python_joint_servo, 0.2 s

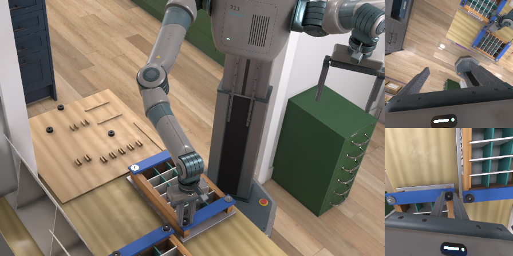R joints 70 5 -88 49 75 -77 6, 730 -28 948, 0 0 -100, 64 -76 0, 25. L joints 138 48 -120 92 -60 97 -142, 576 360 1454, 0 0 -100, 0 -100 0, 128. Torso joints 924. Base. Camera 1837 224 2320, -74 -17 -65, -28 96 7
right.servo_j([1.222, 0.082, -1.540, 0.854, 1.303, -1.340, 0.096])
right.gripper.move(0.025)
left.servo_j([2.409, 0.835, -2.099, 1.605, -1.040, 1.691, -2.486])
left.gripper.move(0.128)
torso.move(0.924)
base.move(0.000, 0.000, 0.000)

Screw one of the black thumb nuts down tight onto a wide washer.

right.servo_j([1.209, 0.079, -1.507, 0.850, 1.272, -1.355, 0.753])
right.gripper.move(0.018)
